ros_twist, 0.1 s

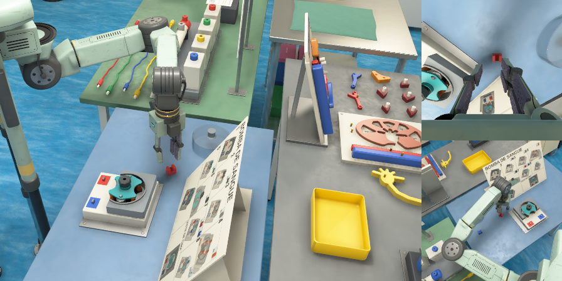R 455 -394 88, -1 0 -100, 100 3 -1, 38. Base. Camera 41 -1254 975, 41 63 -66, 86 -50 6

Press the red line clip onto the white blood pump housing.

twist: {linear: {x: 0.020, y: 0.014, z: -0.082}, angular: {x: 0.00, y: 0.00, z: 0.00}}
gripper: {position: 0.038}
cmd_vel: {linear: {x: 0.000, y: 0.000}, angular: {z: 0.00}}
